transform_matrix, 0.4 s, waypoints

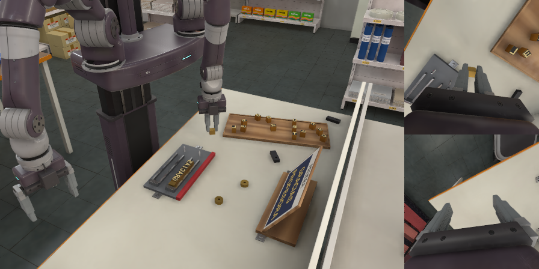R 293 -521 173, -1 1 -100, 0 100 1, 94. L 255 82 74, -1 1 -100, 64 77 1, 19. Base. Camera 945 -686 751, -57 59 -57, 73 69 -2
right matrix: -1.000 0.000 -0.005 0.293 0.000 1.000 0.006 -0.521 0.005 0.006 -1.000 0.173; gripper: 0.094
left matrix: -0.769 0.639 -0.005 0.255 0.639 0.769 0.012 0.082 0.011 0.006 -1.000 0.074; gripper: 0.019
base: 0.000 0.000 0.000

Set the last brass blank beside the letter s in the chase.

right matrix: -1.000 0.000 -0.006 0.294 0.000 1.000 0.007 -0.521 0.006 0.007 -1.000 0.173
left matrix: -0.384 0.923 -0.008 0.286 0.923 0.384 0.008 -0.024 0.010 -0.004 -1.000 0.071; gripper: 0.000
